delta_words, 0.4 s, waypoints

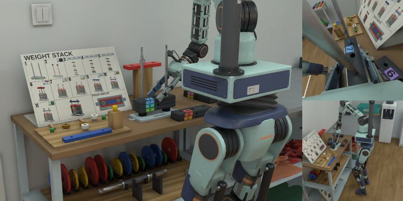R 20 424 1588, -65 61 -44, -56 0 83, 55. Base. Camera 502, 0 27 96, 100 0 0

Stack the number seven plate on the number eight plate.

R right 1 down 1 near 1 tipaway 0 open 20 B500500500
